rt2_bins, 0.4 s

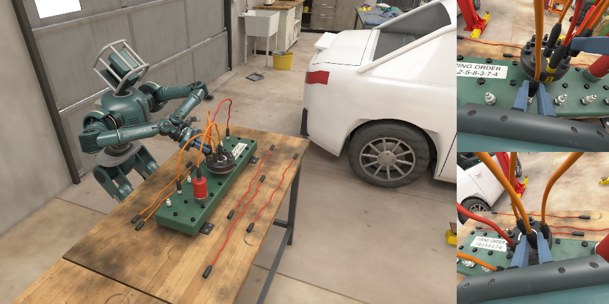R 610 -157 230, 81 30 -50, 34 -94 -1, 17. L 549 -75 166, 85 -15 -51, -17 -99 0, 17. Base. Camera 1232 -1253 990, -36 77 -53, 91 42 -2

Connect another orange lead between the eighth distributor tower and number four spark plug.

0 128 128 113 128 128 128 255 128 128 114 128 128 128 255 128 128 128
